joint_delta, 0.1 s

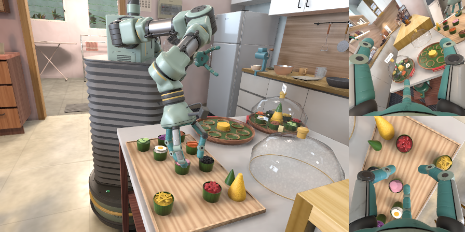R joints 101 19 115 99 -52 -69 49, 378 -647 811, 30 -21 -93, -89 -42 -19, 56, tips 0 -36 147, 31 18 146, -31 18 147. L joints 20 27 -19 141 -141 64 -116, 434 26 998, 52 -85 -7, -85 -51 -12, 142, tips 0 82 147, 71 -41 147, -71 -41 147. Torso joints 290. Base. Camera 398 -1141 1110, -11 93 -35, 99 14 5

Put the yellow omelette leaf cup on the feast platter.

R465634464241300440718499t500500500i500500500m500500500 L499500500500500499500500 B500500500
